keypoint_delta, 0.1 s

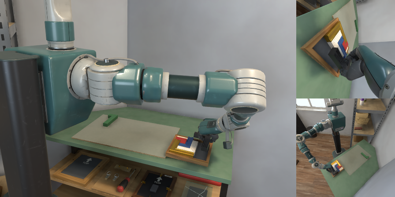R 278 512 944, 20 80 56, -93 -3 36, 11, tips 16 28 124, 16 63 126, 7 45 62, -10 43 55, -22 42 50. Base. Camera 1428, 1 33 94, 100 -3 0

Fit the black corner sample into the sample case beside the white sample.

R501509497489495511508496502t502516495i502484495m500500500r500500500l500500500 B500500500
